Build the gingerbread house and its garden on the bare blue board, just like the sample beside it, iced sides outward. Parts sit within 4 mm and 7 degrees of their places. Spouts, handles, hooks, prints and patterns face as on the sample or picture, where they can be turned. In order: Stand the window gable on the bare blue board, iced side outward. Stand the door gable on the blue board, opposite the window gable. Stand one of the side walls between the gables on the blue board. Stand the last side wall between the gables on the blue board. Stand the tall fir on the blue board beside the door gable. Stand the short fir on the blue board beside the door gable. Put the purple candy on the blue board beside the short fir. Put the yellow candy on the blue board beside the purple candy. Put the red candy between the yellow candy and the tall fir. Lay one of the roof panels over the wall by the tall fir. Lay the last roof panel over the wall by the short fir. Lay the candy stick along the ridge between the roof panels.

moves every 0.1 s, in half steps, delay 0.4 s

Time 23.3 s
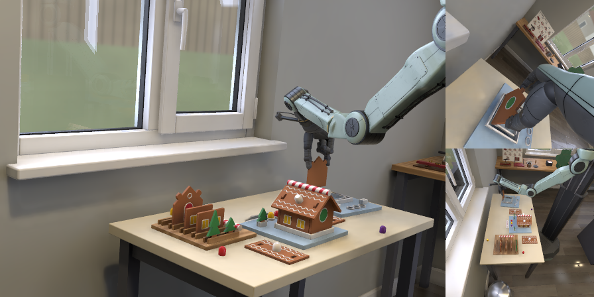C509 R593589759514598489575497566057t520504649i520607650m508554576r486552567e607544668

hold
R503500501
R505504502498502501500
R505508502
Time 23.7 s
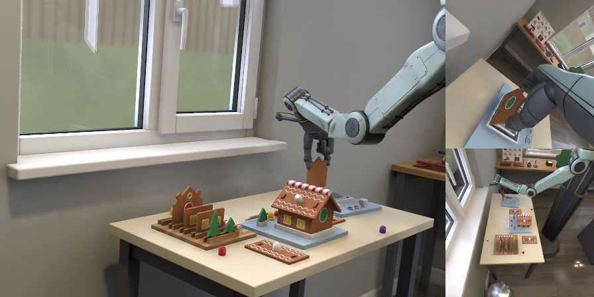C509 R593589759514598489575497566057t520504649i520607650m508554576r486552567e607544667

R503508501500500500500
R500508500
R499508498
R499508498
R500510500
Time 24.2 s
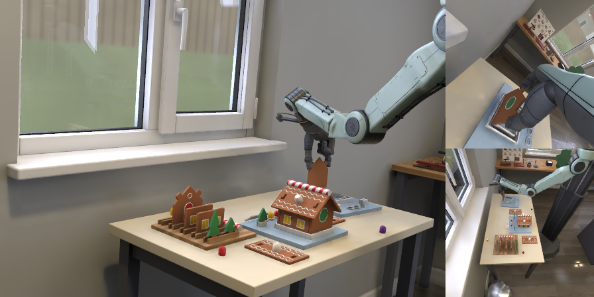C509 R594590759513598488576498565057t520504649i520607650m508554576r486552567e607544668

R500510500
R500508500
R500508500
R500508500
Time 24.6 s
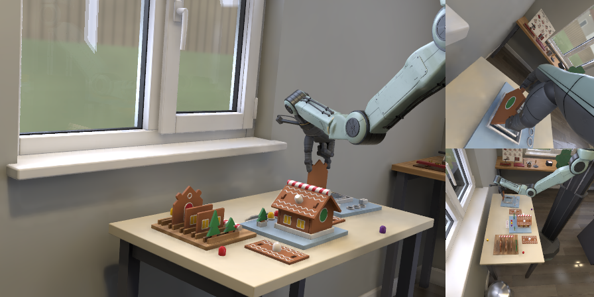C509 R594592759514598488576498565057t520504649i520607650m508554576r486552567e607544668

R500510500
R500510500
hold
hold
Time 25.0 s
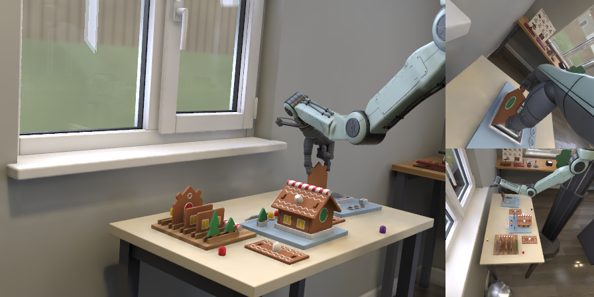C509 R594594759514598488576498565057t520504649i520607650m508554576r486552567e608544668

hold
Rt500505500i500495500
Rt500500499i500499500
Rt500499500i500501500
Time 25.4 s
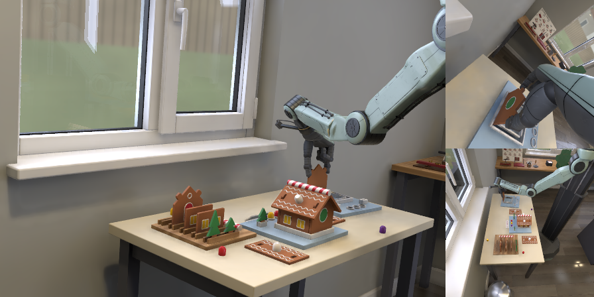C509 R594596759514598488576498565058t520504649i520607650m508554576r486552567e608544668

hold
Rt500500501i500501500
Rt500500501i500501500
Rt500496500i500505500m500500501r500500501
Rt500491499i500510500m500499506r500498506
Ri500509500m500499507r500499506
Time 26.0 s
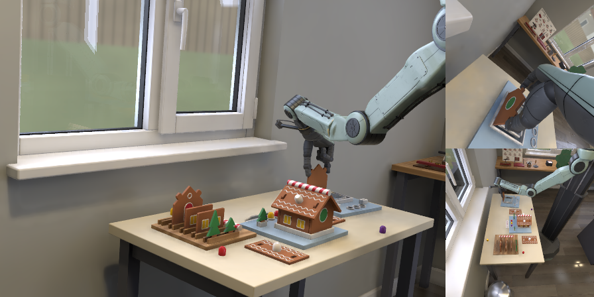C509 R594596759514598488576498565061t520501649i520609650m508554576r486552567e608544668

Rt500496500i500504500m500500507r501499506
Rm500500507r501499506
Rt500501500m500499506r500499505
R498494501m500499504r500499504
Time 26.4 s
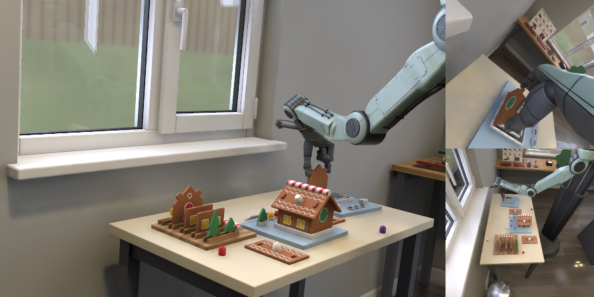C509 R594596759514598488576498565069t520497649i520615650m508554578r486551569e608544668

R498480501m500500502
R498466501
R496456502
R497450504
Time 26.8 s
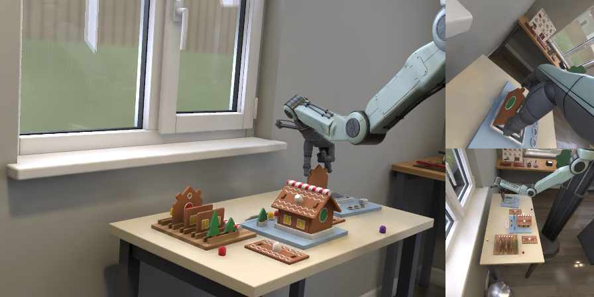C509 R594596759514598488576498565074t520493649i520620650m508552588r486549578e607544668

R499448503
R500456500
R500470500
R500484500
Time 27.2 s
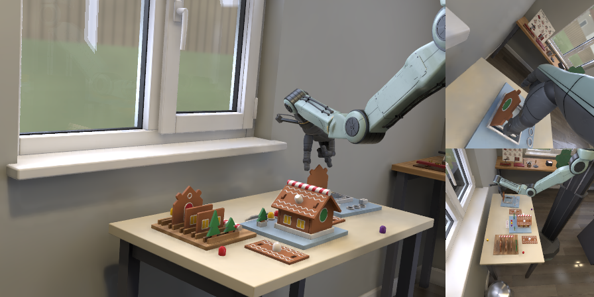C509 R593588760513598488576498565074t520493649i520620650m508553589r487549579e607543669

R500494500
hold
hold
Rm500500501
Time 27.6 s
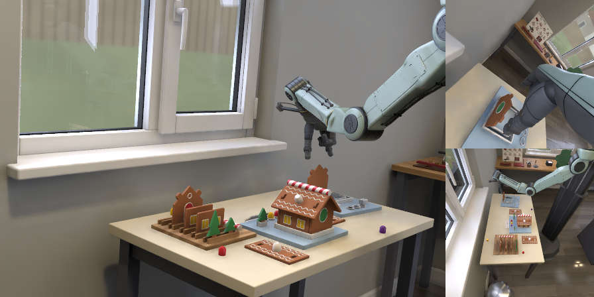C509 R593580760513598488576498565074t520493649i520620650m508553589r487549579e606542670

Rt500498500i503502500m499501514
Rt500496499i507504499m498511537
Rt500495499i508505499m499545554
Rt500496499i508505499m501562544
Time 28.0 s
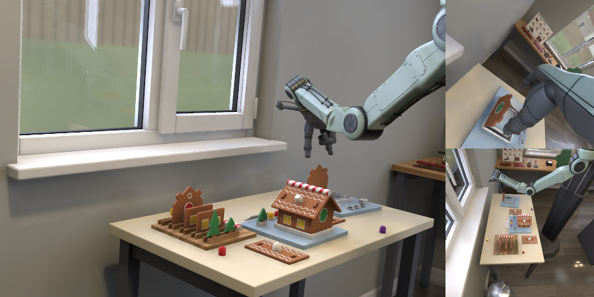C509 R593580760514598488576498565074t520493649i520620650m508553589r487549579e606541670

Rm502552520
Rm502529502
Rm501515499
hold
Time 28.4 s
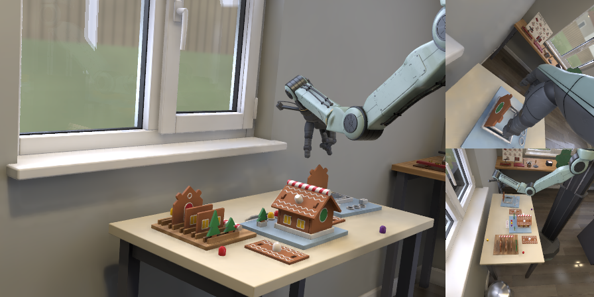C509 R593580760514598488576498565085t520489648i526620651m506566630r487549579e606541670

hold
hold
R490496489t500508501i500497501m500496500
R480494476t500511501i500493501m500492500
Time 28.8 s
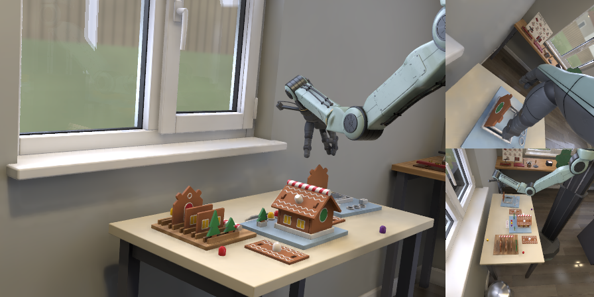C509 R593580760514598488576498565115t520487647i531625649m508622650r487549579e606541670

R468492462500496500500t500513501i500490501m500490500
R457490447503492501500t500511500i500490500m500490500
R448488429505486502500t500511500i500491499m500490500
R441488419506480504500t500511500i500490500m500489500
